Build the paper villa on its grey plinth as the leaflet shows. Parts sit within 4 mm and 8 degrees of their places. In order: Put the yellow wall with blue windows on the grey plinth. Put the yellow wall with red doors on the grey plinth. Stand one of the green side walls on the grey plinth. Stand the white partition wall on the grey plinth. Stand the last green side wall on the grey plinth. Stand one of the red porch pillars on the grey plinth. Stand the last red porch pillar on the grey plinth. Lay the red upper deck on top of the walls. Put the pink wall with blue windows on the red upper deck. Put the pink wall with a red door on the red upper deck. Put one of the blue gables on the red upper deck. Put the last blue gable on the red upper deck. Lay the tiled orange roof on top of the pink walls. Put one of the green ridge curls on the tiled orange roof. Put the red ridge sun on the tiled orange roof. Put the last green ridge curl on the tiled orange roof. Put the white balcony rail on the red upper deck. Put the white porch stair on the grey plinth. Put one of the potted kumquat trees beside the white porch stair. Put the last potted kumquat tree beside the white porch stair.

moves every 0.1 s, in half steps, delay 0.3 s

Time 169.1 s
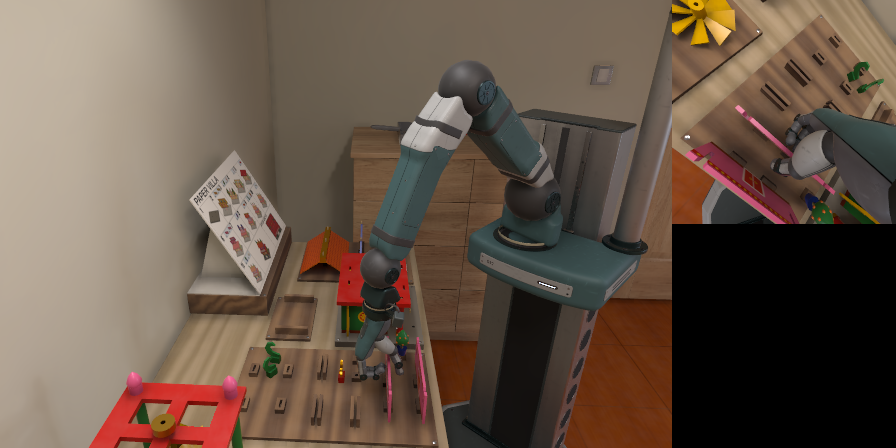C524 R531672447560580497420560504010t515539624i523563594m505565599e559535473

hold
R502500501500498500500
hold
hold
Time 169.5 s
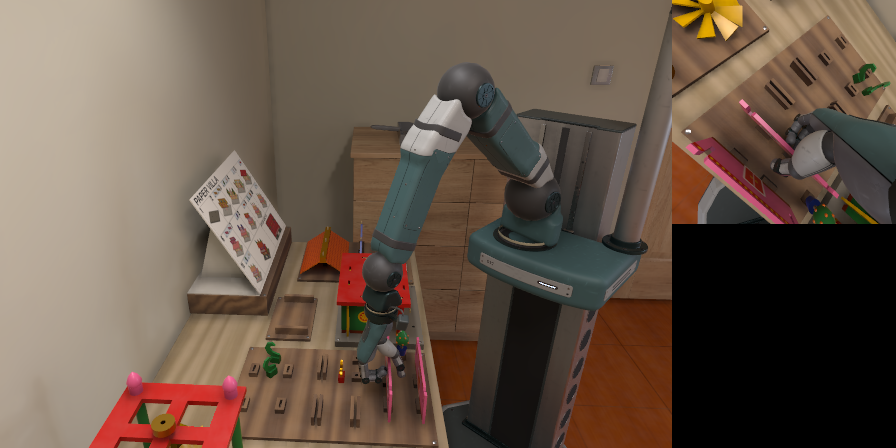C524 R532672447560580499420560501010t515539624i523563594m505565599e559535473

Rt503513495
Rt504519492
Rt504517492
Rt503512493
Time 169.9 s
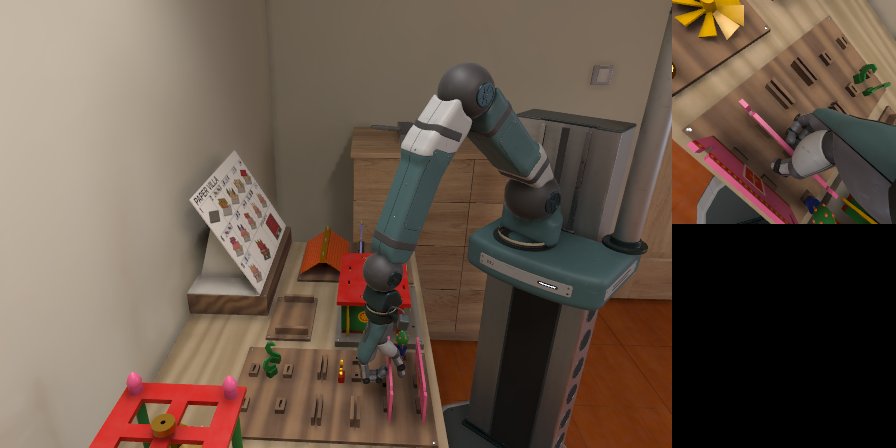C524 R532672447560580500420560501003t516546622i523563594m505565599e559535473

Rt502509495
Rt501509494
Rt501510494
hold
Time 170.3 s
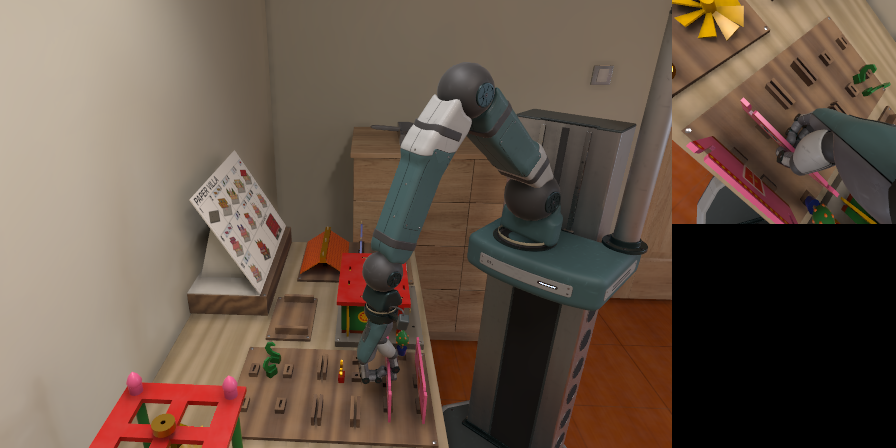C524 R532672447560580500420560501000t519557616i523564594m505566599e559535473

hold
R500490500
R500478500
R500466500
R500454500
R500442500
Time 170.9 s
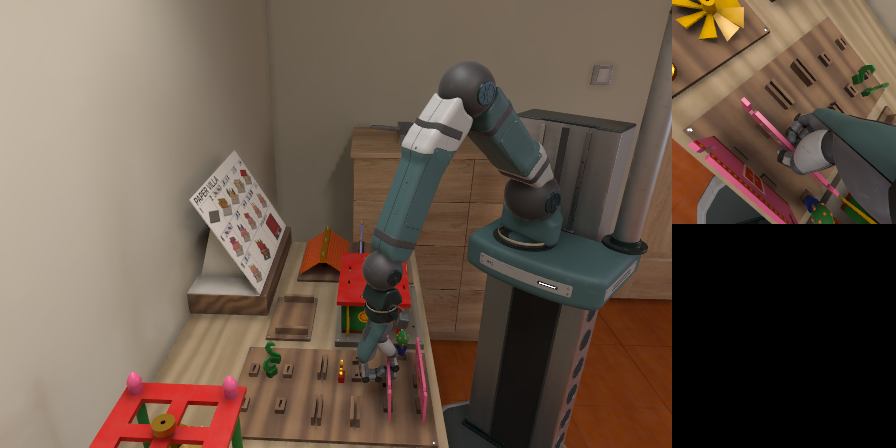C524 R532670447560580500420560501000t519557616i523564594m505567599e561534474

R499434502
R494436513
R486444527
R477452549
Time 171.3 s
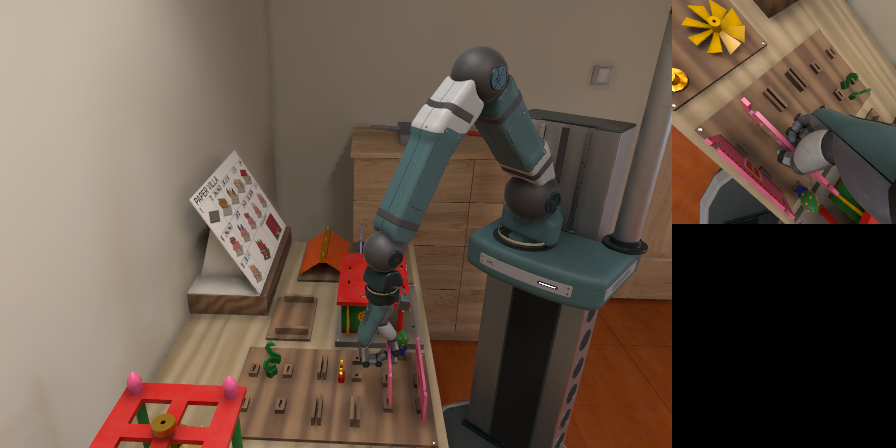C524 R532656447560580499420560501000t519557616i523564594m505567599e568527478

R469456567
R467462581
R466470588
R467476590
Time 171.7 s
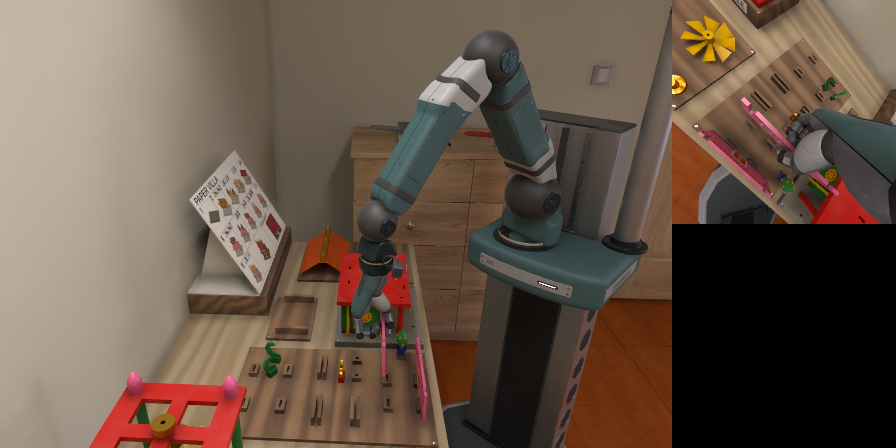C524 R527647457560580499420560501000t519557616i523564594m505567599e573522487

R471480592
R474484595
R477486597501500498500
R482488597
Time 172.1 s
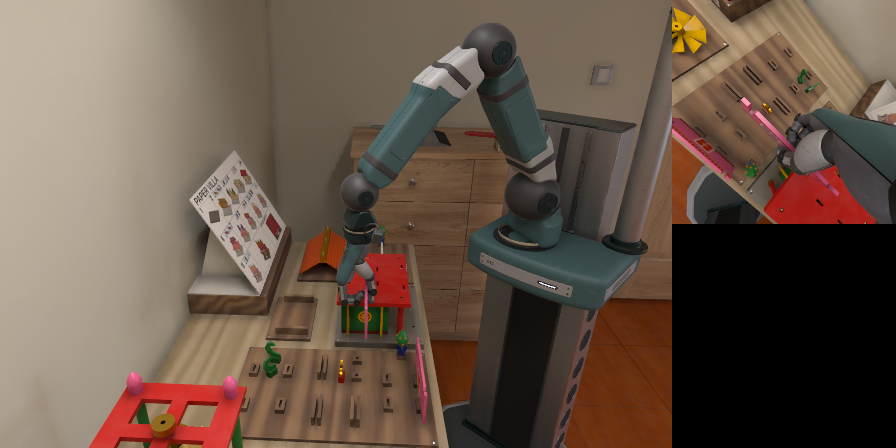C524 R520641477560580499420560501000t519557616i523564594m505567599e573520496

R484492596500500500500
R486496597500500500500
R490498594
R493502582
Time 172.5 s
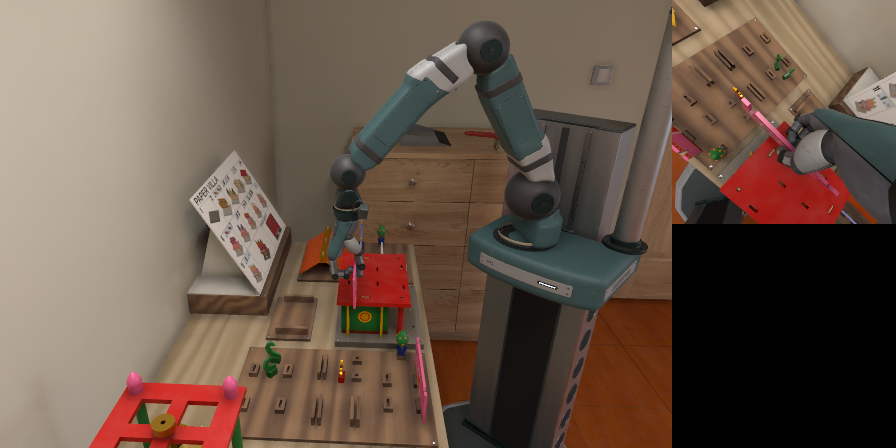C524 R516638501561579499421561501000t519557616i523564594m505567599e573520503

R497506566
R500510544
R500512524500498500500
R500508511
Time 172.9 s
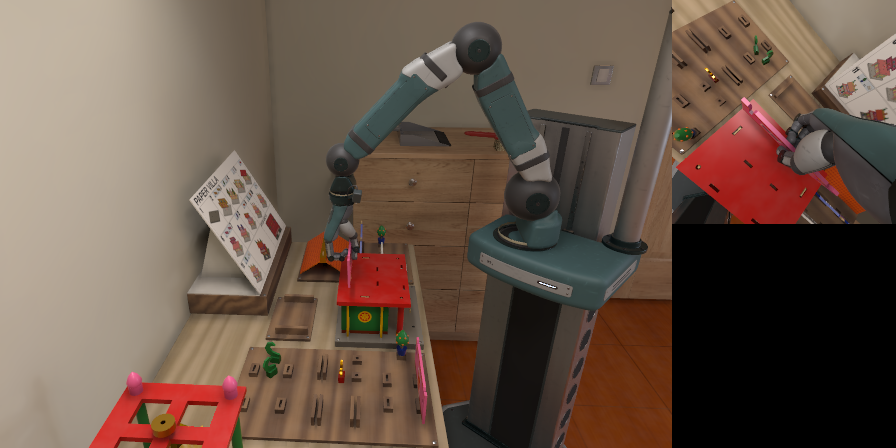C524 R514638516561579499421561501000t519557616i523564594m505567599e571521510

hold
hold
hold
hold
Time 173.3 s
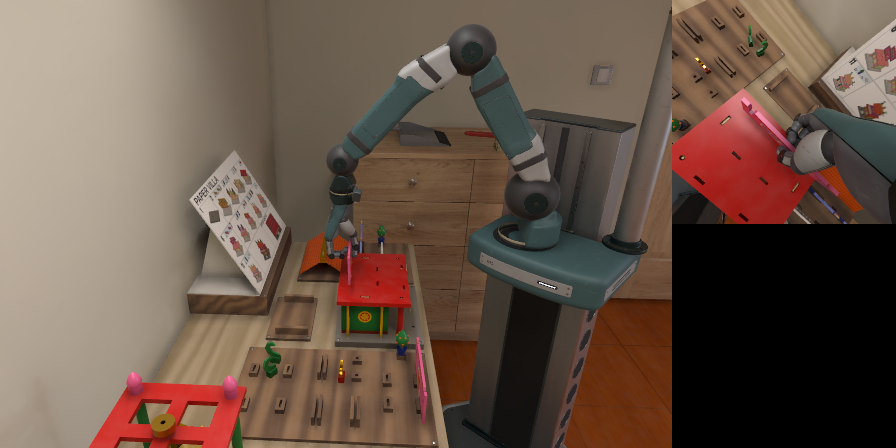C524 R514640520561579499421561501000t519557616i523564594m505567599e570522512

R498508499
R499516497501502503500
R499518497
R501516498501502503500
R500514500
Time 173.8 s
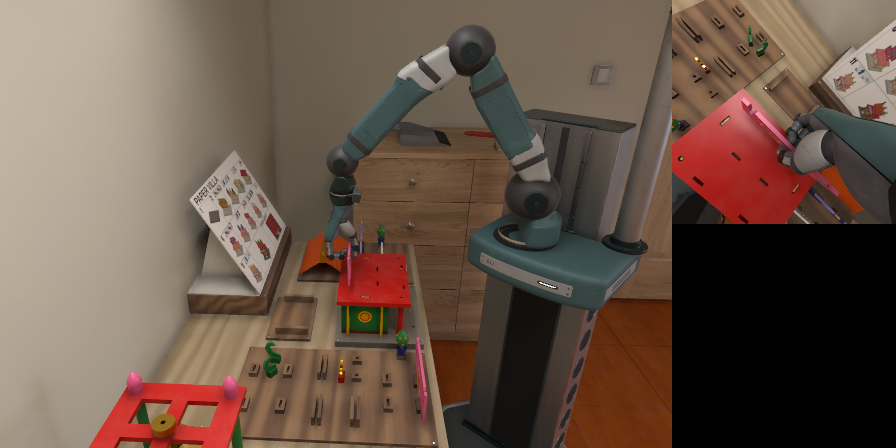C524 R514642519560580499420560501000t519557616i523564594m505567599e569522512

R500512500
hold
hold
hold
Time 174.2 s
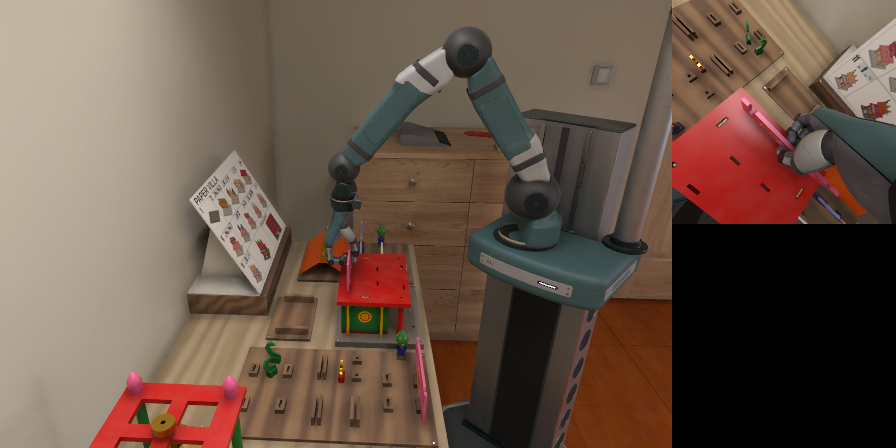C524 R514645519559580499420559502000t519557616i523564594m505567599e568523512

R500506500t500499500m500499500
R500510500
Rt500499500
hold
hold
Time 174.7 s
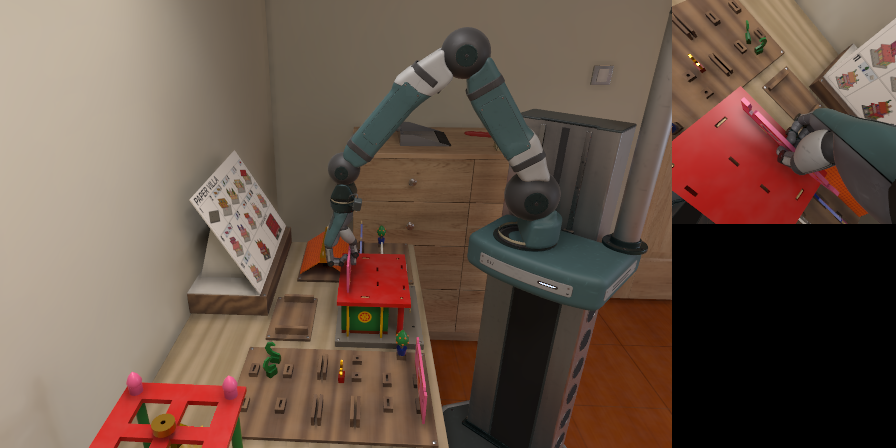C524 R514646519559580499420559502000t519556617i523564594m505567599e567523512

Rt500496502
hold
Rt500496502
Rt499496502
Rt499496502
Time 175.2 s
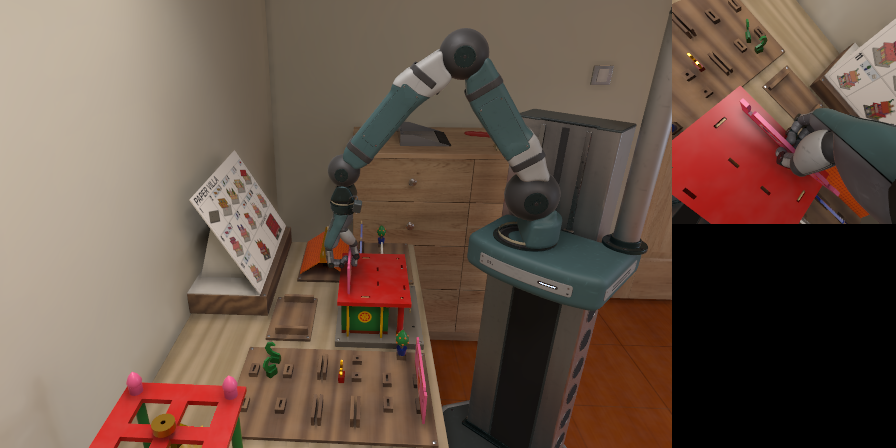C524 R514647519559580499420559502000t518553618i523564594m505566599e567523512

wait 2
Rt500499500
Rt500499500
Rt500499500
Rt500499500
Rt500499500
Rt498495502
R496492500
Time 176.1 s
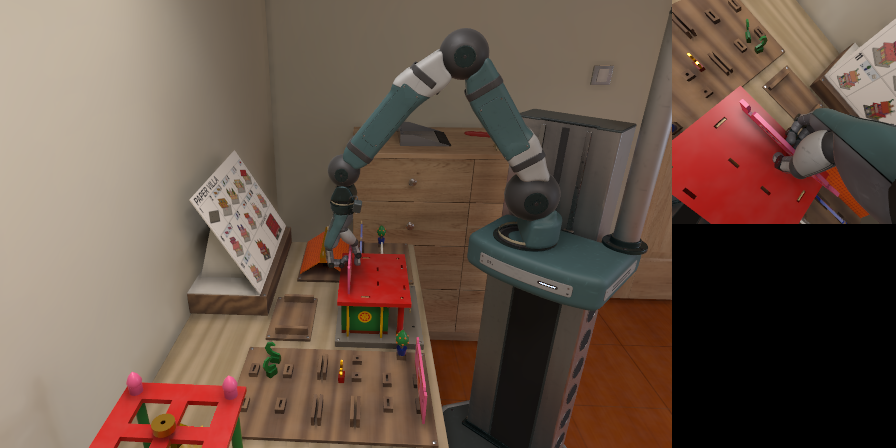C524 R514647519559580499420559502003t517546621i523564594m505566599e567523512

R491482500
R494464499t500498501
R498448499t500499501
R498446499500498500500
R495458498500494500500
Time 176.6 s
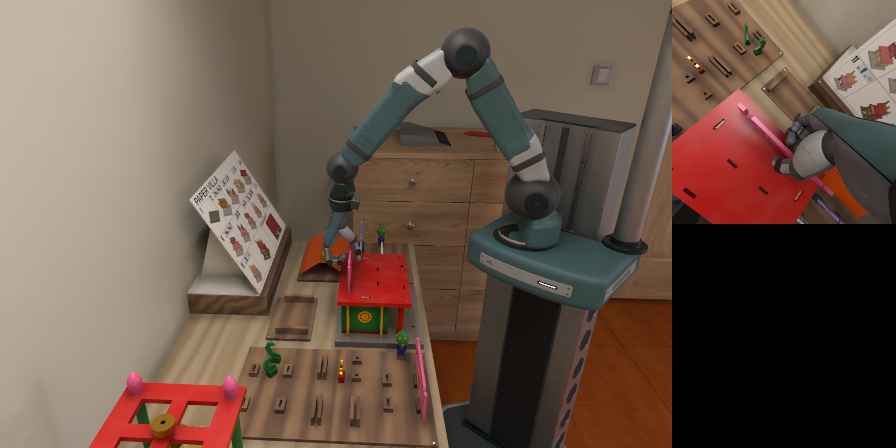C524 R513641519559580499420559502008t516541623i523564594m505566599e568522512

R484476493501482498500t500499500
R472488490501470498500
R458496486500458500500
R450500480500448500500
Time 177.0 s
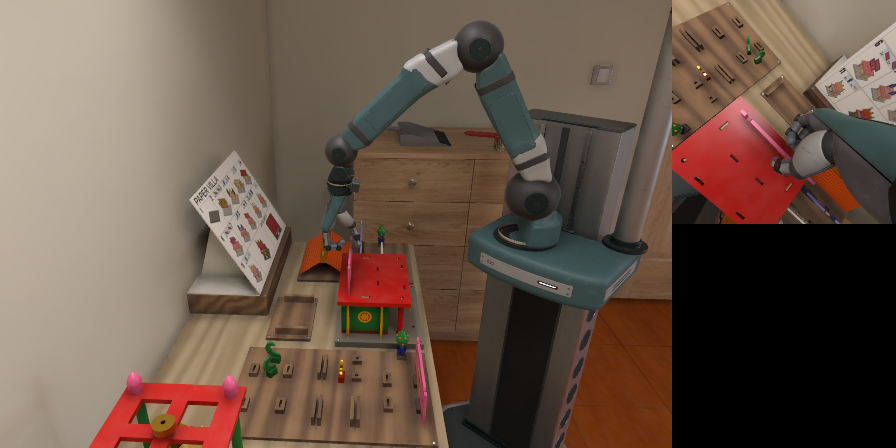C524 R511633519559580503420559497009t516541624i523564594m505566599e573520510

R444502478500442500500
R442502477500440500500
R441504476500440500500
R441506474500440500500
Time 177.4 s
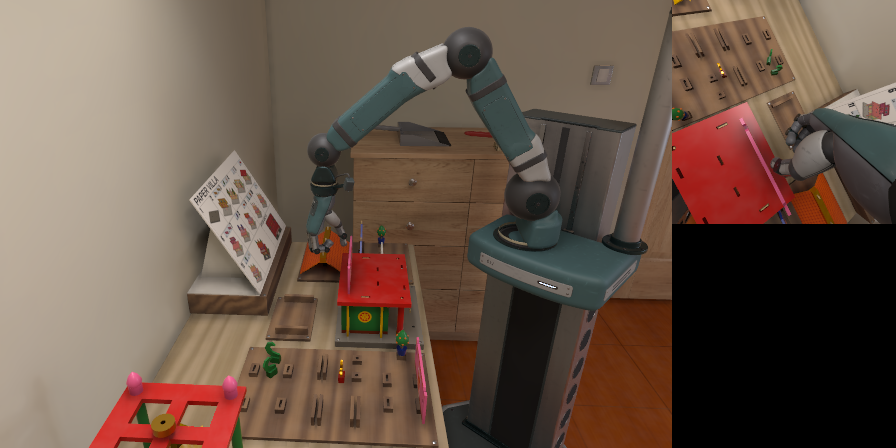C524 R499633515553580528429560464010t516540623i523564594m505566599e565524509

R441508474500440500500
R443508475500440500500
R443510475500440500500
R441512474500440500500
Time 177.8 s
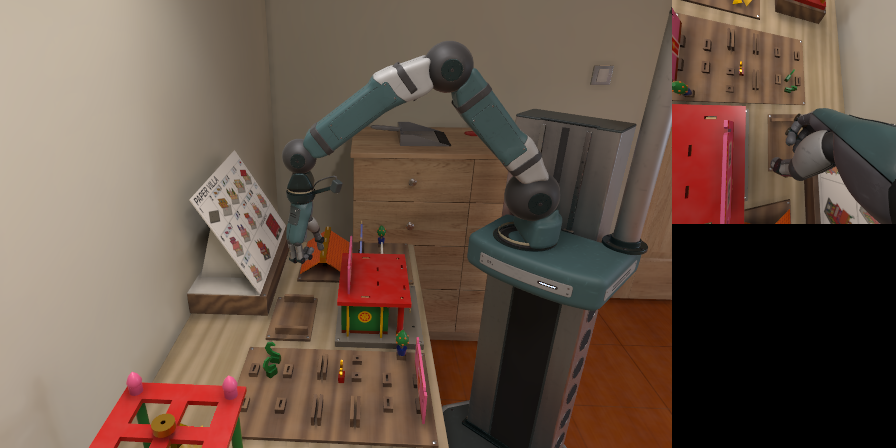C524 R487634511538580546449560439010t516540623i523564594m505566599e556531505

R442512473500440500500
R442514473499440502500
R442516473499438502500
R442518473500438500500
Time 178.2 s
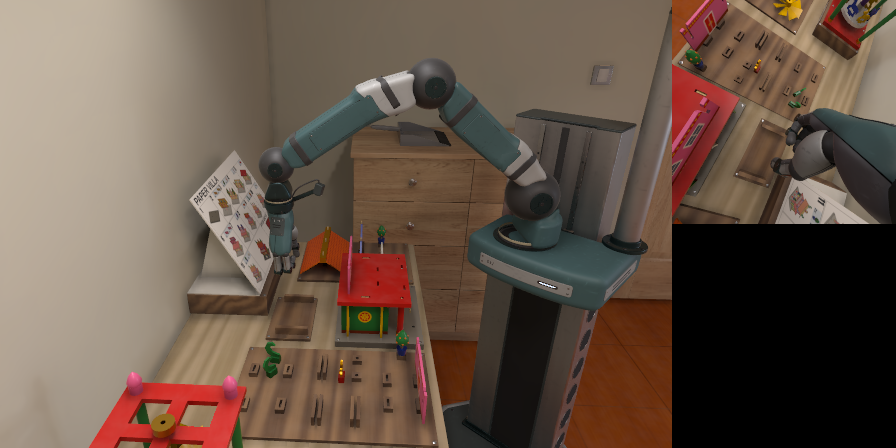C524 R472637505511580559486560421010t516540623i523564594m505566599e547539502

R440520472500440500500
R440524472500440500500
R440530472499440502500
R443536471499442502500
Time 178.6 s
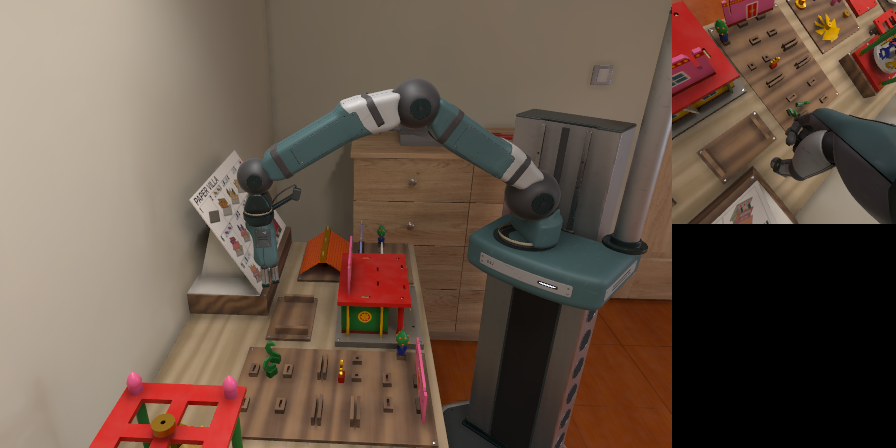C524 R459640500487580559518560422010t516540623i523564594m505566599e540548498

R452540475500450500500
R462542481500460500500
R476536490499476502500
R489526495499490502500
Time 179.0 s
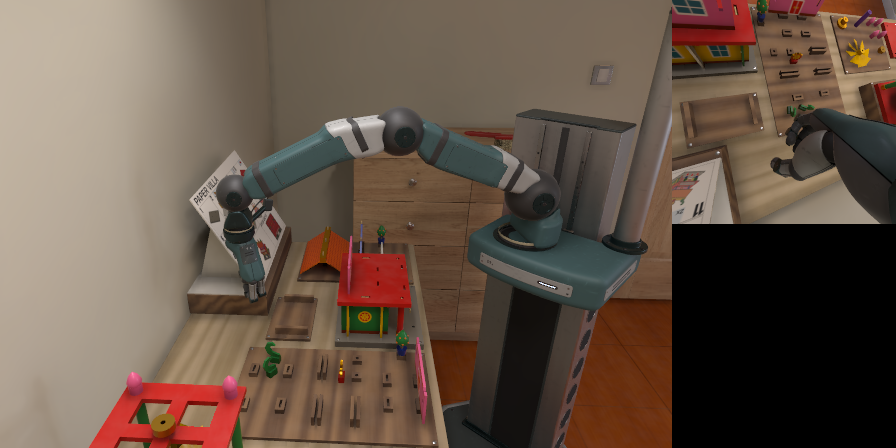C524 R446648493464580548549560436010t516540623i523564594m505566599e532562495

R496514498
hold
hold
hold
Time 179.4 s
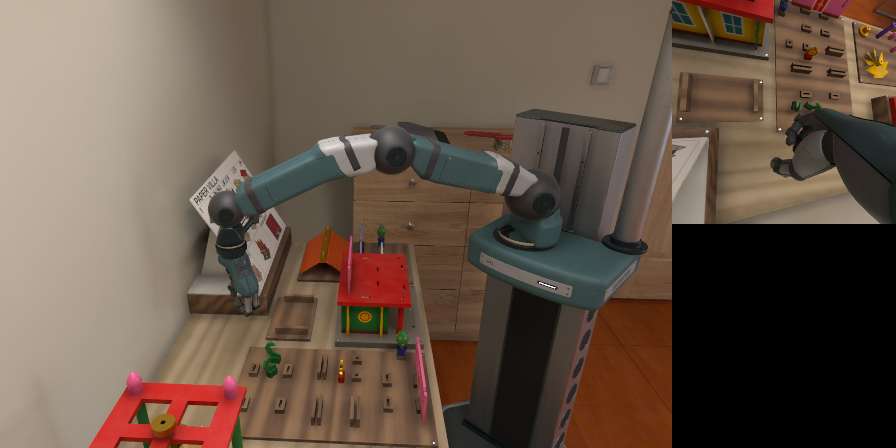C524 R443654491459580544555560442010t516540623i523564594m505566599e530568494

B498500503
B492500512
R502498501 B483500522
B473499529
B464499534
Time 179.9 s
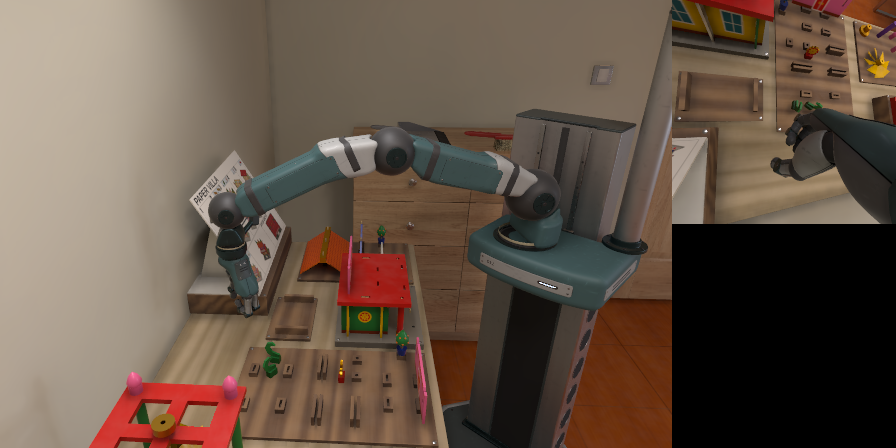C524 R443654490458580543556560443010t516540623i523564594m505566599e531568493

R502498501 B457499541
B451499551
R501500498 B447499560
R501500498 B443498567
